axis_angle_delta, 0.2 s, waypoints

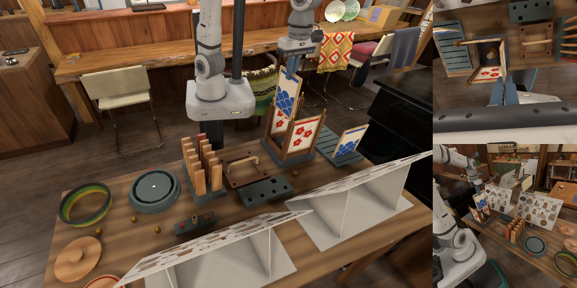R 369 261 379, 2 0 -100, 25 -97 0, 3. Base. Camera 1044 -35 693, -74 4 -67, 7 100 -2

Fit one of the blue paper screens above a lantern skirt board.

position: 0.0 -0.1 -1.3; gripper: 0.0
base: 0.0 0.0 0.0
